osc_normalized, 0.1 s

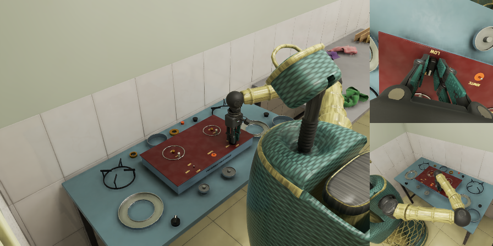R 581 -237 112, 0 0 -100, -7 100 0, 23. Base. Camera -328 695 1080, 68 -47 -56, -60 -80 -6

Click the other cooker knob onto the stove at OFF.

[0.000, -0.001, 0.016, 0.000, 0.000, 0.000, 0.60, 0.000, 0.000, 0.000]
